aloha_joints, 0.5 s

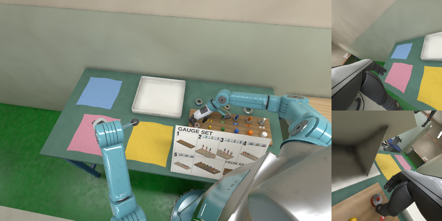R joints 9 55 -31 91 82 -45 -51, 382 -326 927, 1 -1 -100, 59 81 0, 46, tips 15 16 124, 21 77 126, 4 78 125. L joints 50 1 -29 91 7 -101 29, 559 83 1191, 0 0 -100, -100 0 0, 96, tips 15 12 123, 21 -106 124, 4 -106 125. Torso joints 499. Base. Camera 201 138 1834, 35 -38 -86, -75 -66 -2
[0.880, 0.018, -0.502, 1.582, 0.119, -1.757, 0.512, 1.00, 0.015, 0.012, 0.123, 0.021, -0.106, 0.124, 0.004, -0.106, 0.125, 0.152, 0.966, -0.535, 1.593, 1.433, -0.784, -0.892, 0.48, 0.015, 0.016, 0.124, 0.021, 0.077, 0.126, 0.004, 0.078, 0.125, 0.499, 0.000, 0.000, 0.000]

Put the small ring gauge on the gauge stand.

[0.881, 0.018, -0.502, 1.582, 0.119, -1.758, 0.512, 1.00, 0.015, 0.012, 0.123, 0.021, -0.106, 0.124, 0.004, -0.106, 0.125, -0.103, 1.207, -0.382, 1.631, 1.650, -0.583, -0.831, 0.56, 0.015, 0.012, 0.124, 0.021, 0.081, 0.126, 0.004, 0.081, 0.125, 0.498, 0.000, 0.000, 0.000]
